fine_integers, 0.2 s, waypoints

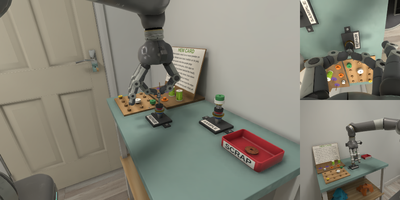R 546 122 107, 1 0 -100, -95 30 -1, 7, tips 0 -18 158, 30 95 176, 0 13 160, -30 95 176. Base. Camera 293 -341 300, 40 84 -38, 89 -46 -8
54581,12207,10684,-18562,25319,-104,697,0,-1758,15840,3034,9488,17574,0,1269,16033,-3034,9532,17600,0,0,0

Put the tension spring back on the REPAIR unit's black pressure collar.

54571,12212,8647,-18556,25322,-89,0,0,-815,15290,3034,9498,17566,0,-183,15187,-3034,9553,17570,0,0,2
